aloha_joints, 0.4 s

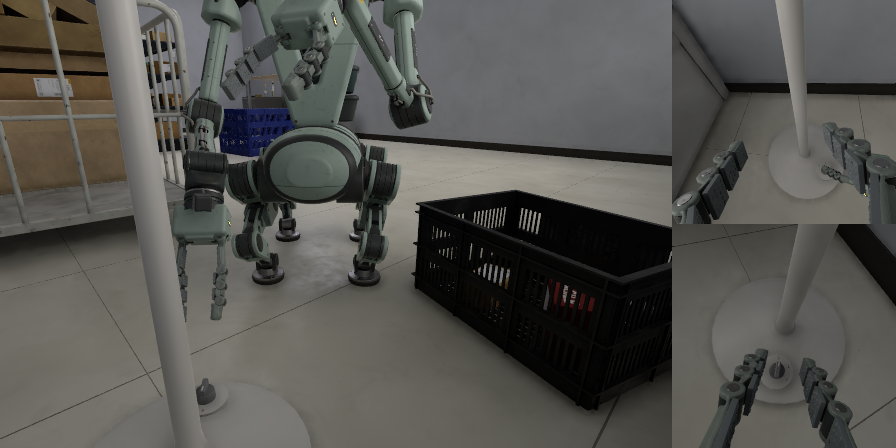R joints 17 10 -27 70 6 -47 17, 654 -130 190, 58 9 -81, 16 -99 1, 40. L joints 28 4 -26 104 15 -77 5, 662 -9 507, 67 -37 -64, -47 -88 2, 86. Torso joints 20. Camera 1146 105 487, -95 -4 -31, -4 100 -1
[0.487, 0.078, -0.458, 1.820, 0.270, -1.338, 0.096, 0.74, 0.300, 0.173, -0.465, 1.229, 0.105, -0.822, 0.290, 0.34, 0.020]

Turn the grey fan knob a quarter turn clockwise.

[0.412, 0.168, -0.405, 1.989, 0.284, -1.596, 0.160, 0.86, 0.416, 0.107, -0.491, 0.908, 0.184, -0.792, 0.210, 0.21, 0.020]
